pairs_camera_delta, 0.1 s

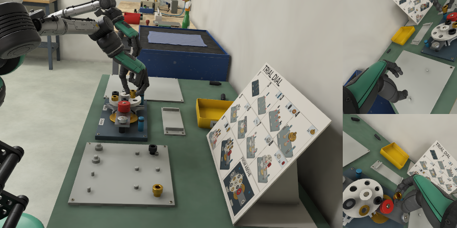R -125 -76 1123, -9 91 41, 99 6 9, 15, tips 14 32 124, 24 62 125, 6 62 125, -10 43 56, -22 42 51. L -186 -253 1460, -8 91 40, -93 -22 31, 45, tips 15 -16 124, 24 -76 125, 6 -76 125, -10 -41 66, -21 -39 60. Base. Camera 505, 9 -91 -40

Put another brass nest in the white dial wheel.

R: position x=-16 y=-21 z=+43 rotation rx=+0.2 ry=+0.0 rz=+0.0 grip=-15 thumb thumb_x=+2 thumb_y=+22 thumb_z=-8 index index_x=-2 index_y=-12 index_z=-4 middle middle_x=+0 middle_y=-10 middle_z=-4 ring ring_x=+0 ring_y=+0 ring_z=+0 little little_x=+1 little_y=-1 little_z=+1 | L: position x=+0 y=+0 z=+0 grip=+1 thumb thumb_x=+0 thumb_y=+0 thumb_z=+0 index index_x=+0 index_y=+0 index_z=+0 middle middle_x=+0 middle_y=-1 middle_z=+0 ring ring_x=+0 ring_y=+0 ring_z=+0 little little_x=+0 little_y=+0 little_z=+0 | base forward=+0 left=+0 turn_left=+0.0
